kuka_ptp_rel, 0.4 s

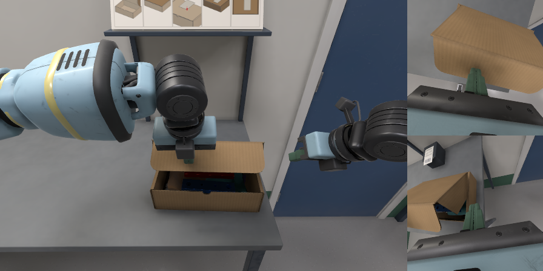R joints 123 61 -99 119 71 -54 60, 546 -226 181, 58 30 -76, 18 -96 -23, 0. L joints 125 19 -91 100 83 -88 82, 518 34 204, 34 1 -94, 2 -100 0, 0. Torso joints 442. Base. Head 0 36. Camera 181 0 510, 81 0 -59, 0 -100 0

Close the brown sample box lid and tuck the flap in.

R: PTP_REL {A1 1.10, A2 -4.57, A3 3.03, A4 -12.48, A5 20.92, A6 -6.44, A7 -13.36}
R: GRIP(4.7)
L: PTP_REL {A1 -0.62, A2 -0.26, A3 -0.35, A4 -1.15, A5 -0.62, A6 0.57, A7 -0.80}
L: GRIP(4.9)
